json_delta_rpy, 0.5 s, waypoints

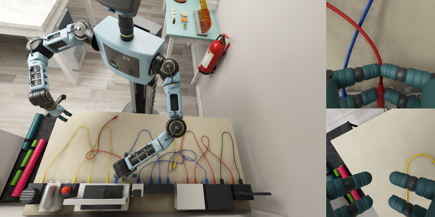R 444 -240 102, -1 0 -100, -2 100 0, 20, tips 19 -18 109, 19 18 109, -19 18 109, -19 -18 109. L 544 251 25, 2 1 -100, -43 90 0, 0, tips 19 6 108, 19 -6 107, -19 -10 107, -19 11 108. Base. Camera 561 359 984, -46 -9 -88, -43 89 13

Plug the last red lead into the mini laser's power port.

{"right": {"position": {"x": 0.1, "y": 0.1, "z": -0.1}, "thumb": {"thumb_x": 0.0, "thumb_y": 0.3, "thumb_z": 0.0}, "index": {"index_x": 0.0, "index_y": 0.6, "index_z": -0.2}, "middle": {"middle_x": 0.0, "middle_y": -0.1, "middle_z": 0.1}, "ring": {"ring_x": 0.0, "ring_y": -0.1, "ring_z": 0.6}}, "left": {"position": {"x": 9.9, "y": 3.0, "z": 0.6}, "thumb": {"thumb_x": 0.2, "thumb_y": -5.7, "thumb_z": -4.2}, "index": {"index_x": 0.0, "index_y": 9.2, "index_z": -7.6}, "middle": {"middle_x": 0.0, "middle_y": 10.0, "middle_z": -7.1}, "ring": {"ring_x": 0.0, "ring_y": -10.6, "ring_z": -7.5}}, "base": {"forward": -0.2, "left": 0.0, "turn_left": 0.0}}
